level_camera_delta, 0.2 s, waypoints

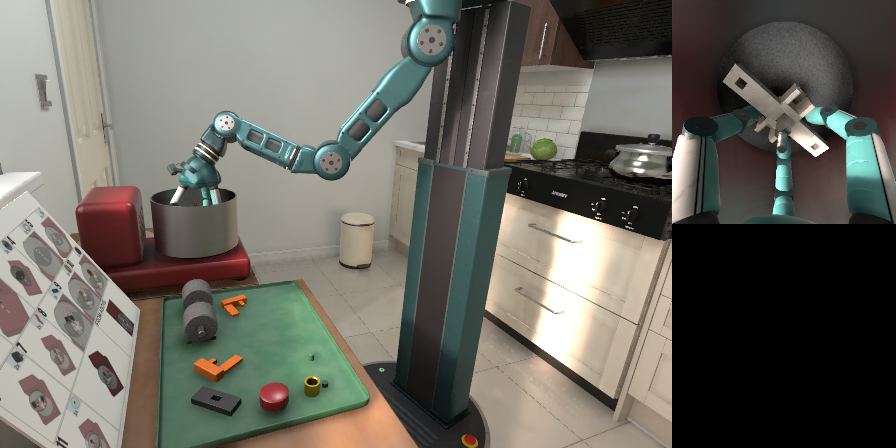R -322 313 937, -2 100 -2, 81 3 58, 49, tips 0 -41 152, 33 19 152, -18 10 151. Base. Camera 445, 1 31 95, 100 -4 0

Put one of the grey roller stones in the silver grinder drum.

R500500500500500500539t500486500i513508500m474515501 B500500500
